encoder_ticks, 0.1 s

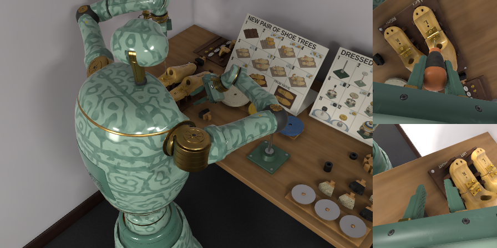R joints 89 12 -93 86 -70 70 -132, 376 116 961, -51 60 -62, 31 80 51, 33. L joints 136 72 -111 115 148 -122 48, 410 361 1086, 0 0 -100, 59 81 1, 29. Torso joints 299. Base. Camera -345 -805 1982, 41 57 -71, 77 -63 -6
3058,2182,992,3030,1246,2850,546,33,3592,2865,790,3355,3732,658,2595,29,299,0,0,2048

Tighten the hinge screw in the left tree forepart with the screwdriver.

3058,2183,992,3031,1246,2849,547,33,3632,2859,743,3353,3729,681,2900,19,299,0,0,2048
